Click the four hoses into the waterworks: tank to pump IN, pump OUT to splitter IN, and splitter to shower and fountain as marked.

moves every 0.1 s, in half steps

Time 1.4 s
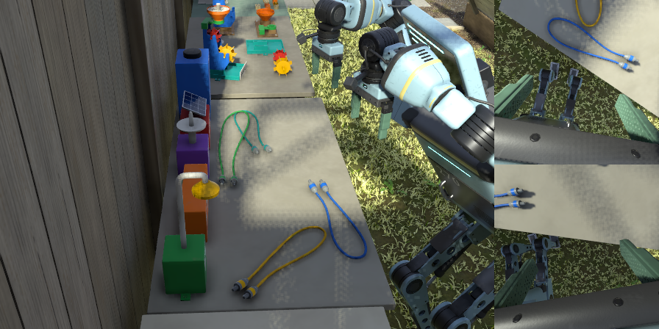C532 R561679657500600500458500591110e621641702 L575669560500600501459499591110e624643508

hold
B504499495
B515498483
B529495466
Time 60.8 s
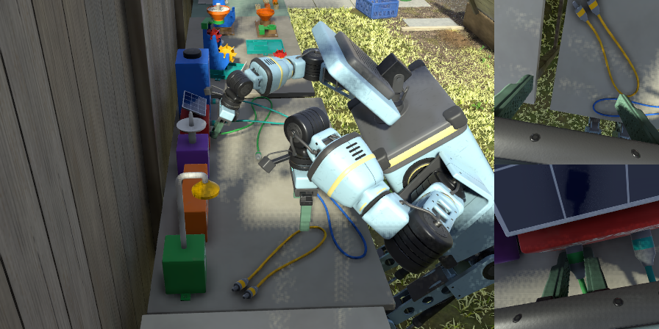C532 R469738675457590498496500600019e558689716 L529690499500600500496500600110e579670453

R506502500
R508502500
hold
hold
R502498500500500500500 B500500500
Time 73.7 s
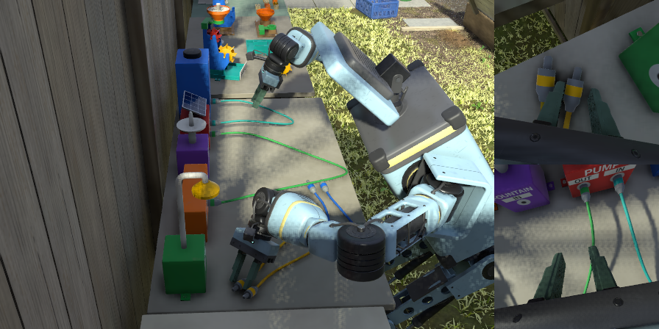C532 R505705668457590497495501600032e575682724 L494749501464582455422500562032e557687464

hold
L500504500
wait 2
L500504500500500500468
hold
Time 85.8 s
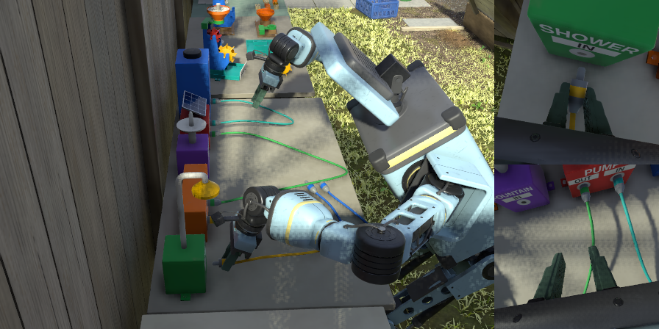C532 R505705668457590497495501600032e575682724 L484740509459591498495500600019e564683459

L472500493
L478500497
L478498499500502502500
L478498499
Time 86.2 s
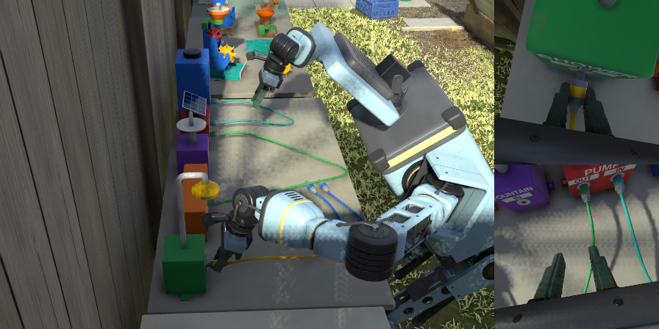C532 R505705668456590497495501600032e575682724 L479740508460591498495500600019e561683461

L478500501500500504500
L472500501
L472498501500500506500e492492510
L466498499500502508500e492492510
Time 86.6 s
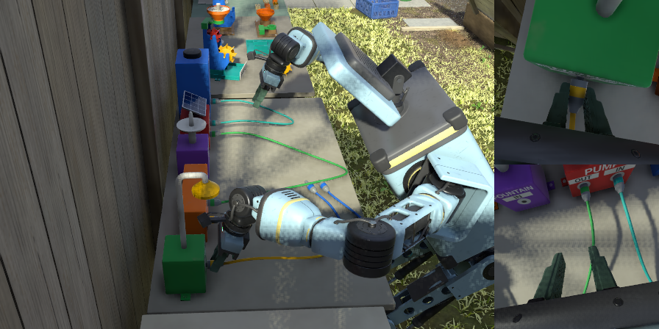C532 R505704668456590497495501600032e575682724 L477740508460591497495501600019e559683462

L460498498502502510500e492500508
L464496500e492506506
Le492506506
hold
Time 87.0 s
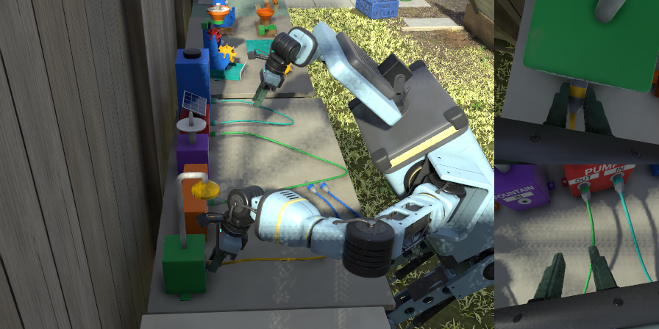C532 R506704667456590497495501600032e575681724 L476740508459591498495500600019e559683463

hold
L466496501
L478498501500500506500
L490498502500500504500
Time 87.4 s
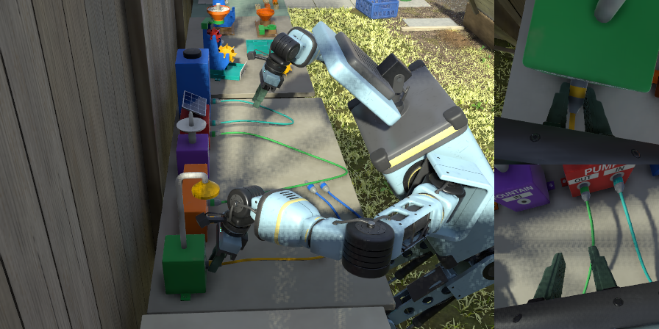C532 R505704668456590497495501600032e575682724 L476740508459591497495501600019e559683463

L500500504502500502500
L508500504502500498500
hold
L508500506
hold
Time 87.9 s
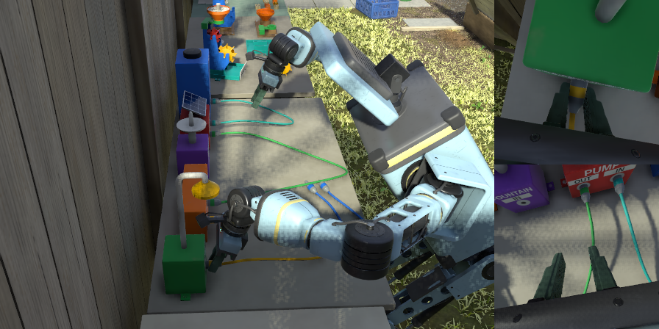C532 R504705668457590497495501600032e575682725 L476740508459591498495500600019e559683462

hold
L502498500500500500500
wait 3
L500500500
hold
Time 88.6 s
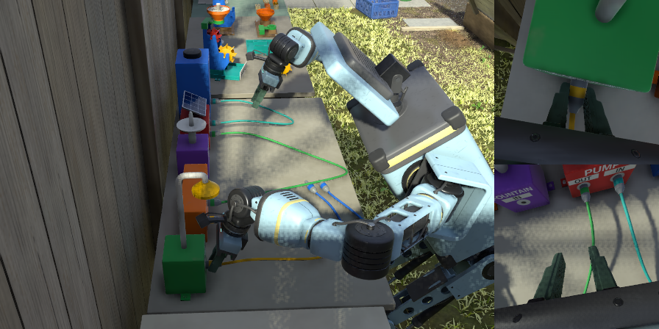C532 R505705668457590497495501600032e575682724 L476740508459591498495500600019e559683462

hold
hold
L500500498500500500513
hold
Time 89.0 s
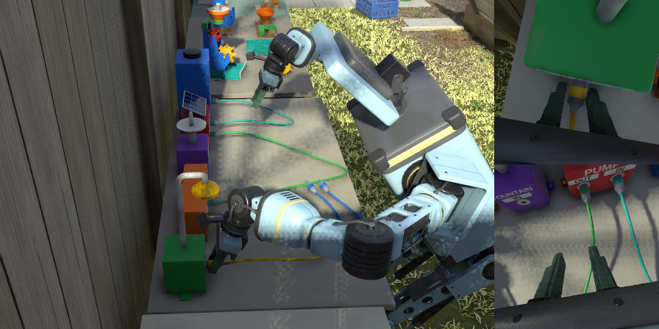C532 R505705668457590497495501600032e575682724 L476740508459591498495500600032e559683462

L500500500
hold
L504494502
L520476503500500498500
L538456502500506498500
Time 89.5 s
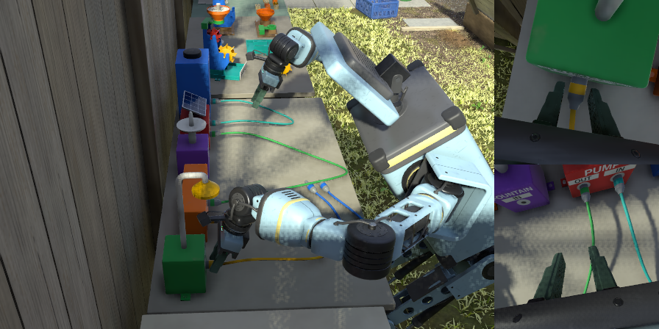C532 R505705668457590497495501600032e575682724 L478738508460591498495500600032e560683461

L560444497500524502500
L576444491500542506500
L589460486502554506500
L595474482502558506500e600520444
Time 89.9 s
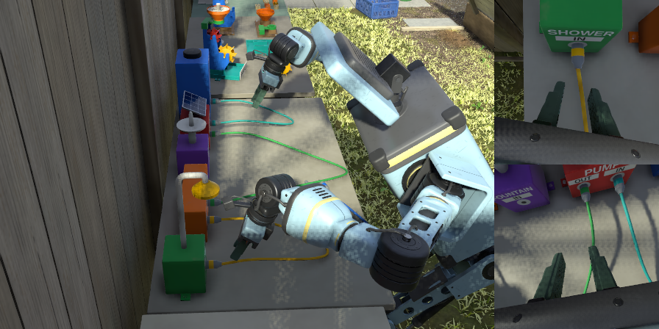C532 R505705668457590497495501600032e575682724 L494727507458590510523500597032e575683451

L599480482502560506500e604522452
L601482482504560504500
L601484482504560504500
L595484482504558504500
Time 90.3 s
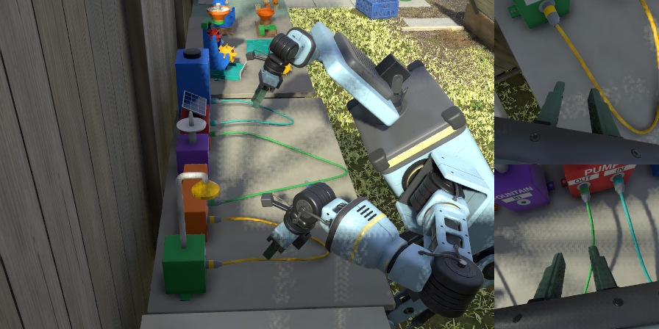C532 R505705668457590497495501600032e575682725 L516722503462588530563501578032e598689442

L575488485504546502500
L552492490504530502500
L526496495502516500500
hold
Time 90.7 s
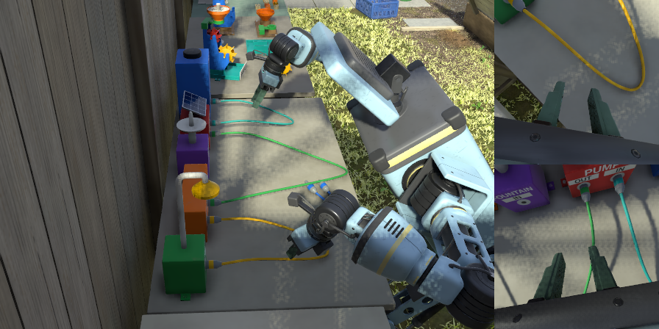C532 R505705668457590497495501600032e575682725 L528720500469586540580501560032e609694440

hold
hold
hold
B499498500
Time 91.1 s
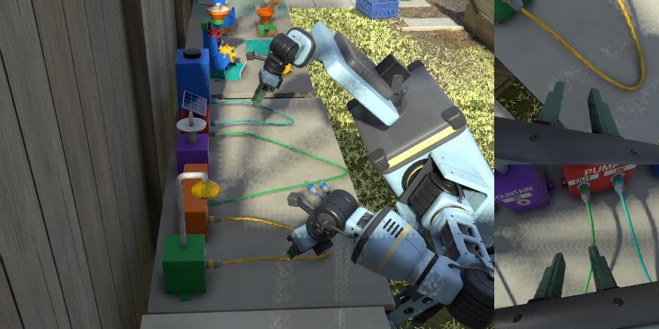C532 R505705668457590497495501600032e575682724 L528720500470586541580500560032e609694440

B498495500
B497491500
B496488500
B495485500
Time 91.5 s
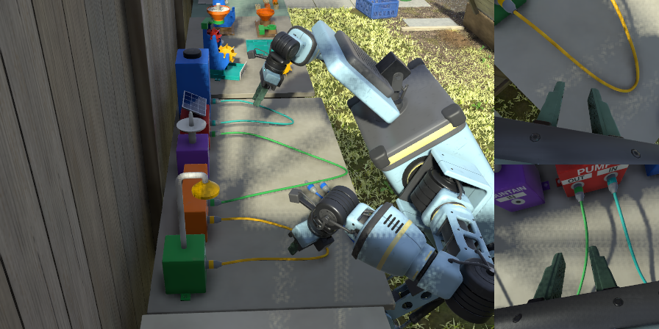C532 R506705672457590497495501600032e576682728 L529720505470586541580500560032e610694444

B495482500
B494479500
B492476501
B491473501
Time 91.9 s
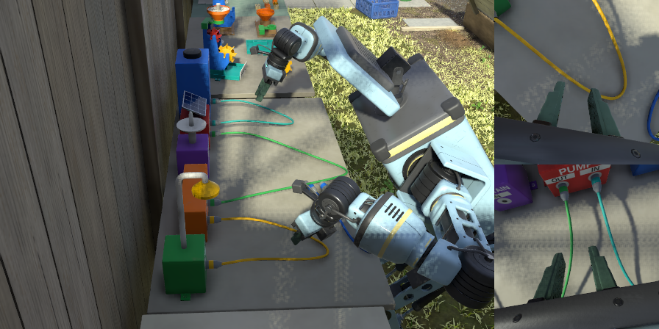C532 R508705682457590497495501600032e578682737 L532721514470586541580500560032e612694453

B491471500
B490469500
B490467501
B489466501
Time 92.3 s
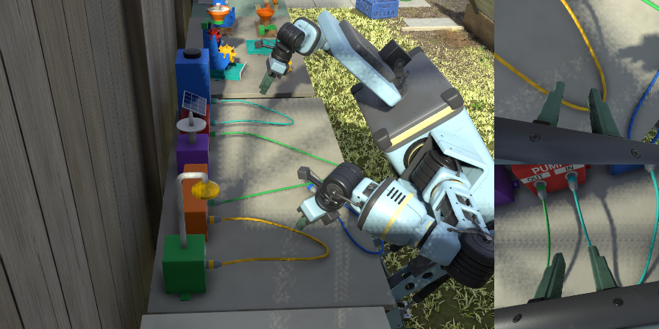C532 R512705696457590497495501600032e582682751 L536720529470586540580500560032e616694467

B488464500
B488463500
B488462501
B488462501
